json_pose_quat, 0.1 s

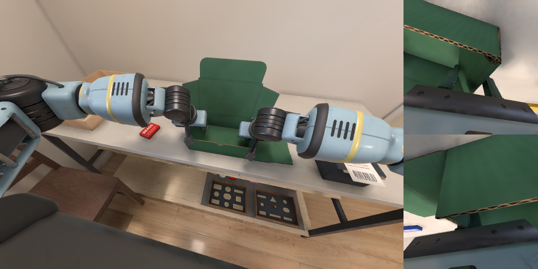R 612 -91 25, 58 1 -82, -2 100 0, 2. L 592 121 41, 49 -11 -87, -2 99 -14, 50. Base. Camera 220 17 428, 65 15 -74, 22 -98 0
{"right": {"position": [0.612, -0.091, 0.025], "rotation": [0.303, -0.011, 0.953, 0.002], "gripper": 0.002}, "left": {"position": [0.592, 0.121, 0.041], "rotation": [0.250, -0.028, 0.966, -0.064], "gripper": 0.050}, "base": [0.000, 0.000, 0.000]}

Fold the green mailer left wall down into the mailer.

{"right": {"position": [0.612, -0.091, 0.021], "rotation": [0.301, -0.013, 0.953, 0.003], "gripper": 0.000}, "left": {"position": [0.592, 0.125, 0.034], "rotation": [0.279, -0.013, 0.960, -0.001], "gripper": 0.041}}
